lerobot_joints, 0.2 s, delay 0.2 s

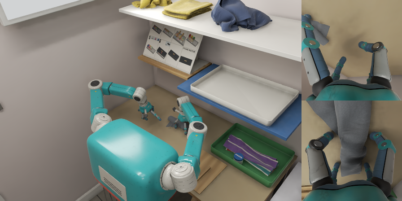R joints 93 -1 -67 38 -103 87 -74, 545 71 15, 6 0 -100, 65 -76 4, 108, tips 0 -60 123, 60 0 123, 0 61 123, -60 0 123. L joints 77 79 -63 132 -99 81 -106, 421 271 95, 28 -2 -96, -96 -4 -28, 47, tips 0 30 123, 96 0 108, 0 -30 123, -92 0 112. Torso joints 304. Base. Camera -451 -660 1153, 56 58 -59, 67 -74 -8
{"right_j1.pos": 93.3, "right_j2.pos": -0.9, "right_j3.pos": -66.8, "right_j4.pos": 37.9, "right_j5.pos": -103.4, "right_j6.pos": 86.9, "right_j7.pos": -74.4, "right_grip.pos": 85, "right_thumb_x.pos": 0.0, "right_thumb_y.pos": -60.4, "right_thumb_z.pos": 123.1, "right_index_x.pos": 60.3, "right_index_y.pos": 0.0, "right_index_z.pos": 123.4, "right_middle_x.pos": 0.0, "right_middle_y.pos": 60.6, "right_middle_z.pos": 123.5, "right_ring_x.pos": -60.1, "right_ring_y.pos": 0.0, "right_ring_z.pos": 123.5, "left_j1.pos": 77.0, "left_j2.pos": 78.7, "left_j3.pos": -63.1, "left_j4.pos": 131.5, "left_j5.pos": -98.7, "left_j6.pos": 81.4, "left_j7.pos": -106.2, "left_grip.pos": 38, "left_thumb_x.pos": 0.0, "left_thumb_y.pos": 30.3, "left_thumb_z.pos": 122.9, "left_index_x.pos": 96.2, "left_index_y.pos": 0.0, "left_index_z.pos": 108.3, "left_middle_x.pos": 0.0, "left_middle_y.pos": -30.4, "left_middle_z.pos": 123.3, "left_ring_x.pos": -92.0, "left_ring_y.pos": 0.0, "left_ring_z.pos": 112.2, "t1.pos": 303.9, "forward.pos": 0.0, "left.pos": 0.0, "turn_left.pos": 0.0}

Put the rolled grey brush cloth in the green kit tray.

{"right_j1.pos": 93.3, "right_j2.pos": -0.9, "right_j3.pos": -66.9, "right_j4.pos": 38.0, "right_j5.pos": -103.4, "right_j6.pos": 86.9, "right_j7.pos": -74.3, "right_grip.pos": 71, "right_thumb_x.pos": 0.0, "right_thumb_y.pos": -48.4, "right_thumb_z.pos": 123.1, "right_index_x.pos": 50.8, "right_index_y.pos": 0.0, "right_index_z.pos": 123.4, "right_middle_x.pos": 0.0, "right_middle_y.pos": 51.6, "right_middle_z.pos": 123.5, "right_ring_x.pos": -51.1, "right_ring_y.pos": 0.0, "right_ring_z.pos": 123.5, "left_j1.pos": 77.1, "left_j2.pos": 78.7, "left_j3.pos": -63.1, "left_j4.pos": 131.5, "left_j5.pos": -98.6, "left_j6.pos": 81.4, "left_j7.pos": -106.2, "left_grip.pos": 38, "left_thumb_x.pos": 0.0, "left_thumb_y.pos": 30.4, "left_thumb_z.pos": 122.9, "left_index_x.pos": 96.7, "left_index_y.pos": 0.0, "left_index_z.pos": 107.8, "left_middle_x.pos": 0.0, "left_middle_y.pos": -30.8, "left_middle_z.pos": 123.4, "left_ring_x.pos": -95.9, "left_ring_y.pos": 0.0, "left_ring_z.pos": 108.3, "t1.pos": 303.9, "forward.pos": 0.0, "left.pos": 0.0, "turn_left.pos": 0.0}
